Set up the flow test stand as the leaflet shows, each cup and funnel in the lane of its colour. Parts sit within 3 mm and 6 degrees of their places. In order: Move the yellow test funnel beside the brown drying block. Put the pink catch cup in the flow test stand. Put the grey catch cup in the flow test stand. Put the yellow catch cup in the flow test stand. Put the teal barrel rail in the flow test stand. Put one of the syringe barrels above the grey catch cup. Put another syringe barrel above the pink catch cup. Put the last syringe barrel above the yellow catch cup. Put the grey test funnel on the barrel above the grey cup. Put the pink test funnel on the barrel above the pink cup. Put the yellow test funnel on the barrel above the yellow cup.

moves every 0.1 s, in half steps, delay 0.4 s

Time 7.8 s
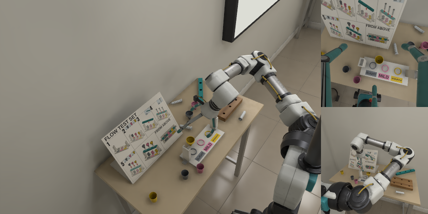C544 R516726447456587523579525556163t500412700i576544700m424544700e599678499

R511572515500490500500t500511500i491494500m509494500e542544522
R509572514500488500500t500511500i490494500m510494500
R509570514500488500500t500511500i490494500m510494500
R506562512500490500500t500511500i490495500m510495500
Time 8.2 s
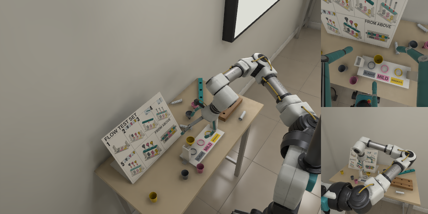C544 R516734449455587522577525558135t500427700i564537700m436537700e602683502

R502556511502492500500t500511500i490495500m510495500
R496548507t500511500i490494500m510494500
R492538506500496500500t500512500i490494500m510494500
R491530504500496500500t500512500i490494500m510494500
